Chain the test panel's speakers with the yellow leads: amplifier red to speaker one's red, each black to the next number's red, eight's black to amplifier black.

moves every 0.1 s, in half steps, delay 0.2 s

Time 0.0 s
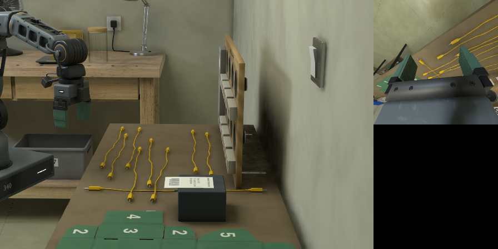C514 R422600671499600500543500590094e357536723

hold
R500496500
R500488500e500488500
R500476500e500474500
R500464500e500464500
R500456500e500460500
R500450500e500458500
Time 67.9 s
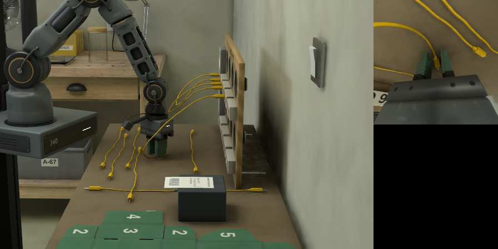C514 R479635705500600500432500573023e436513710

hold
R500504500500500500477
hold
hold
hold
hold
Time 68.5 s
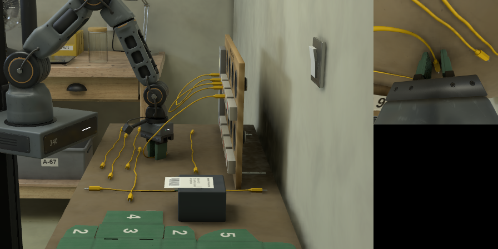C514 R479636705499600500432499573017e436513710

hold
hold
R502504498500500498500
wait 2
R502486498
R504464499500502500500
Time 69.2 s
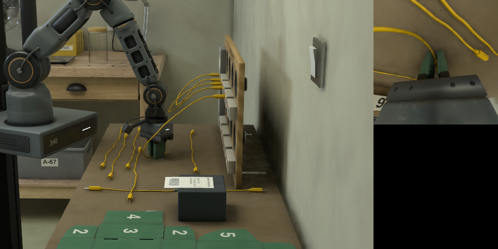C514 R479636705500600500432500573011e436513711

R513434504500512500500
R524414508500522500500
R536404512500536502500
R548402519500548502500
R554404522500552502500
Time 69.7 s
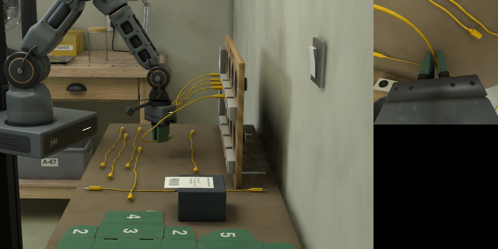C514 R484617707500600500445500584011e427505713

R556404521500554500500
R560408521500554500500
R566414520500550500500
R573440515500536500500
R576468506500520500500
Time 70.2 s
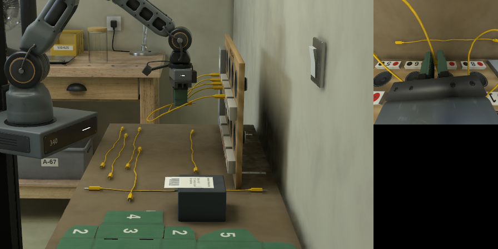C514 R500591713499600500492500600011e425503716

R563490500502510500500
R542498499
R520500499500500498500
hold
hold
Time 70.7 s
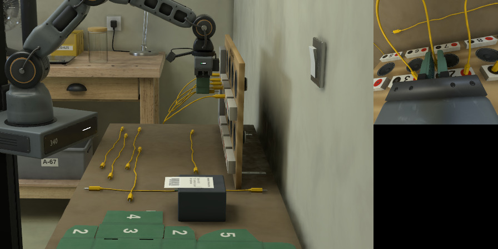C514 R514586714499600500502500600011e434511716

R500500500
hold
R506502501
R514504502
R518502501
R518502499
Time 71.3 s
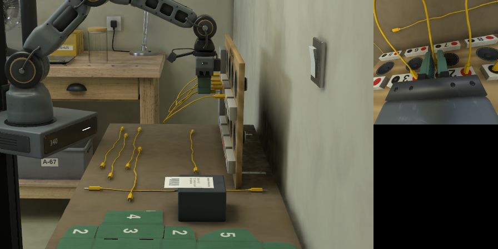C514 R515587714499600500502500600011e435512716

R516500499
R520500501
R520500501
R520500501
R526502500
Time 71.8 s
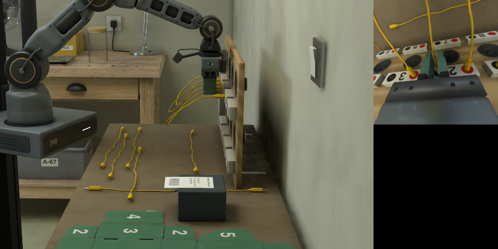C514 R519587714498600500503500600011e439515716

R530502499
R518502501
R508500501
R504500501
hold
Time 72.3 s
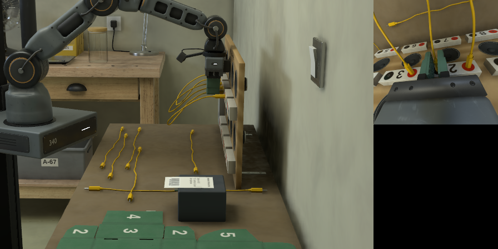C514 R521587714497600500502500600011e440517716

hold
R504500501500500498512
R502500502
hold
hold
hold
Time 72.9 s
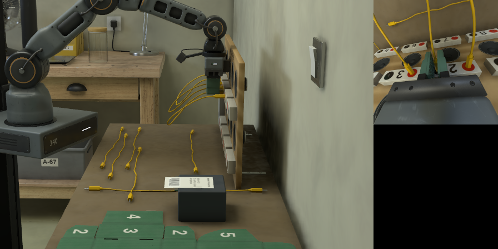C514 R521587714499600500502500600018e440516716

hold
hold
hold
R496484501
R490468500500502498500
R480452487502510498500
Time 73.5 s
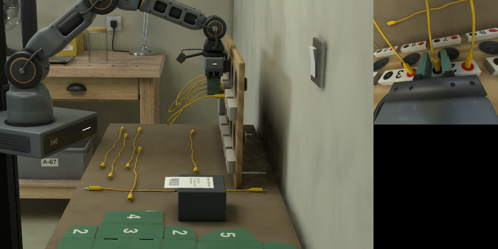C514 R521586714499600500502500600023e439516716

R473446470501522496500
R481456442503542491500
R491474418504558489500
R499498403505566491500
R503518402505570491500
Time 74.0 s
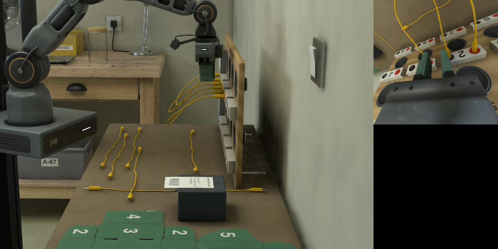C514 R516574699507600501538496592023e431508711

R497542405503566495500
R488562409502560502500
R473576417499550506500
R458584428498540511500
R453588445498540512500
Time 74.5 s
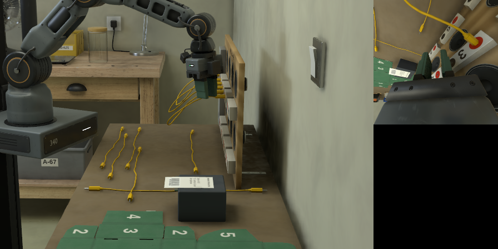C514 R513587677507600499580495560023e433512701

R456590464500546510500
R474580492501554506500
R495564517502560502500
R511554533504556497500
R516550536504548497500
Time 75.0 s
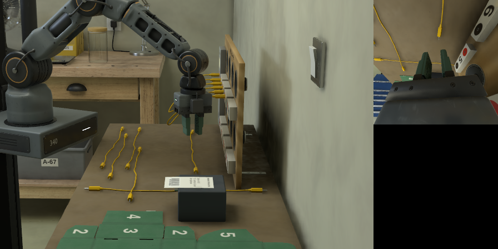C514 R505609670499600498599502517023e437518696

R514542524502532498500
R508534513502516498500
R503520506
R500506502500502500500
hold
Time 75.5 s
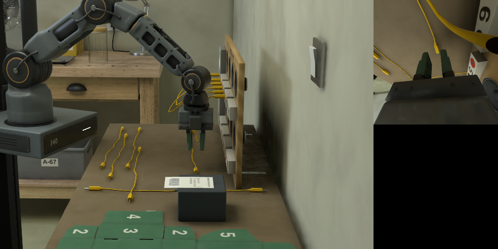C514 R508620676500600501600500491023e441522697

hold
hold
hold
hold
hold
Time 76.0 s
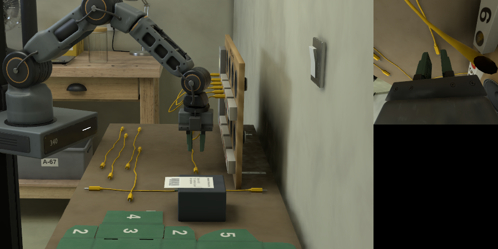C514 R508620676500600500600500491023e441522697

hold
hold
R500502500
R500516502500496500500
R501532504500492500500
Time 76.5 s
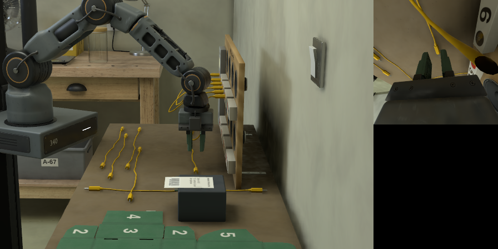C514 R508620676500600500600500491023e441522697

R501546504
R500550502498496500500
R498546500498496500500
R500538500
R500526500
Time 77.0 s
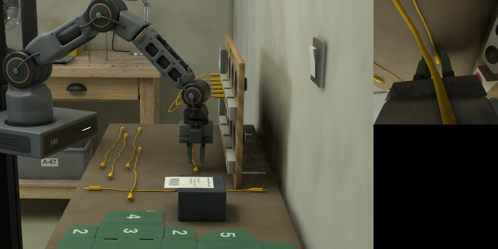C514 R508632676500600500600500496023e445528697

R500516500
R500508500
hold
R500504500500500500477
hold
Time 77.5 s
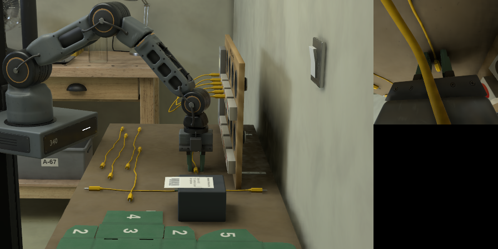C514 R508635676500600500600500496023e447531696

hold
hold
hold
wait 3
R500484498500500498500
R493460495500496500500
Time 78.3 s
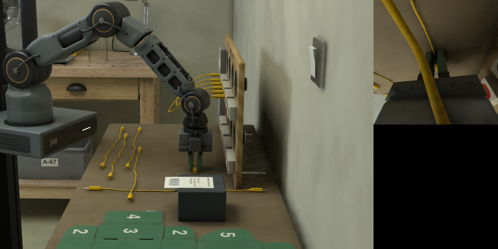C514 R508635676499600500600501496011e447531696

R478432489500490500500
R466412479500484500500
R460402466500476500500
R460398450500470500500
R471406430500470502500
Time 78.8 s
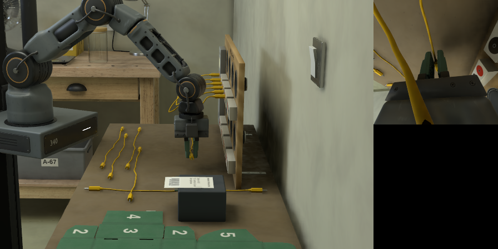C514 R502619673501600500600499506011e437517696

R484416411498474502500
R492424398498478502500
R491430392500480500500
R486436389500482500500
R482440389498484500500
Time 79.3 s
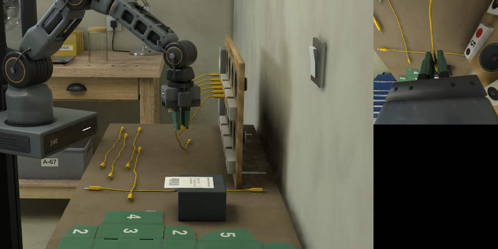C514 R496595650500600500595500531011e429513688

R474442391498484500500
R465442392500482500500
R453444398500480500500
R444446406498478500500
R441450422498470500500
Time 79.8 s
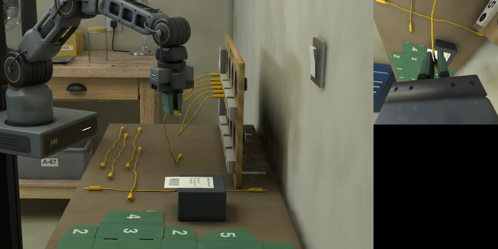C514 R488577618501600500588499548011e426519675

R445460444498462500500
R468482489498454502500
R493504533500450502500
R516524576500450500500
R528536599500452500500
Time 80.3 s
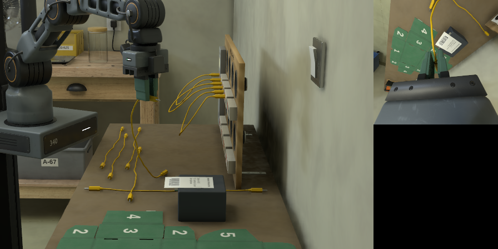C514 R477569607500600500567500574011e421518672

R536540612500454500500
R545540614500458500500
R550536611500464500500
R558532610500466500500
R566530607502468502500
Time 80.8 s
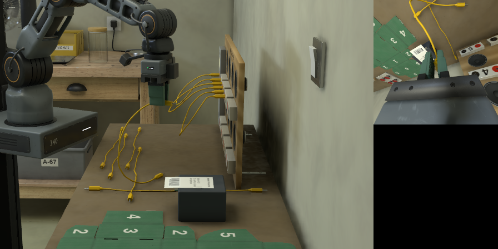C514 R487580638500600499527501596011e422508687

R573526600502472502500
R579520578500478500500
R580514554500486498500
R563508526
R542502508502498500500
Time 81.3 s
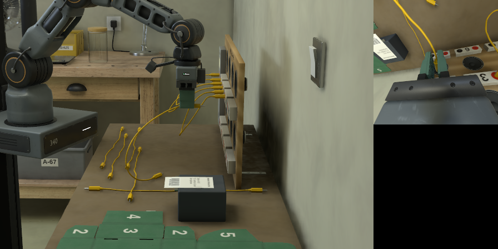C514 R505586661499600499504501600011e433514695

R518498499
R506500499
hold
hold
hold
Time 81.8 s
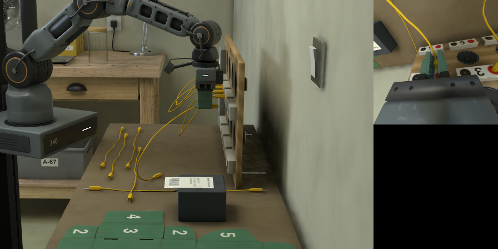C514 R513587663500600500502500600011e437518694

R508500499
R516500497
R518502499
R518500499
R518498499
R518500499
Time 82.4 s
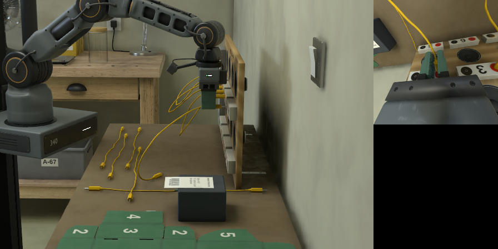C514 R517587663499600500502500600011e440522694

R520500499
R520500499
R526500498
R528502498
R514500498
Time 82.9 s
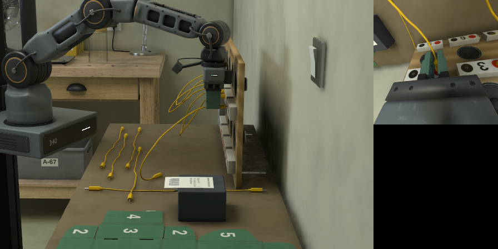C514 R519586663498600501502499600011e443526693

R506500499
R504500499
hold
hold
R504500499499500496512
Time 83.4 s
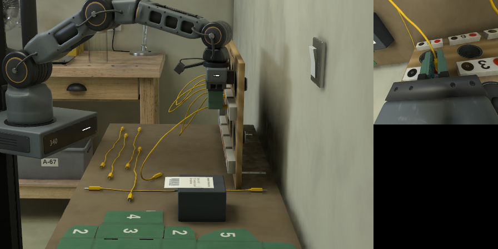C514 R520587663499600500502500600011e443526693

R502500500
hold
hold
hold
hold
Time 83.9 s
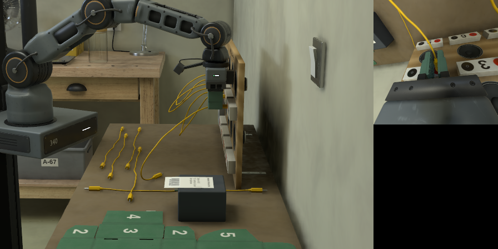C514 R520587663500600500502500600021e442525694

hold
hold
R494482499
R482464501500498502500
R456454505501488504500
R431458509501476508500
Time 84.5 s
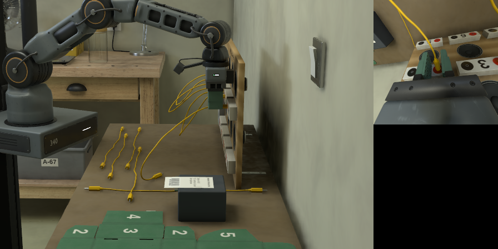C514 R519584663500600500502500600023e440522694

R409484514504460512500
R400518520506446513500
R403552515508440513500
R410574510510440511500
R422592506509442509500
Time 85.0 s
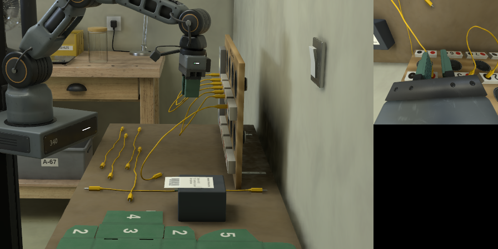C514 R498581667491600502468495595023e426507698

R430600505507444509500
R441598495507450503500
R452588479505458495500
R476570451499472484500
R498552434496486476500
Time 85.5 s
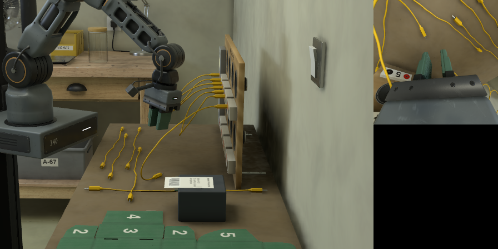C514 R478607667485599503426486566023e425508695

R506540446495496481500
R505532471496500488500
R502518489
R501506496
hold
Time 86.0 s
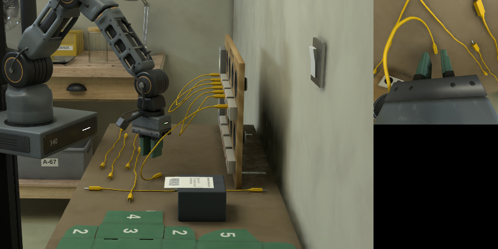C514 R477620655499600500419499558023e426511688

hold
R502516500500502498500
R502534500
R502546500500502500500
R504548499500502500500
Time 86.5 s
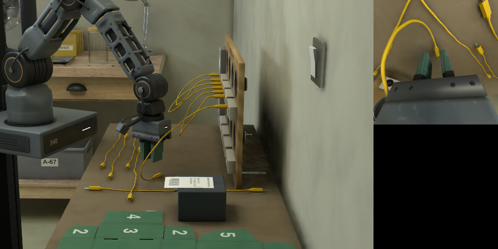C514 R478625654500600500419500559023e428513687

R502546500
R500538500
R500526500
R500516500
R500508500
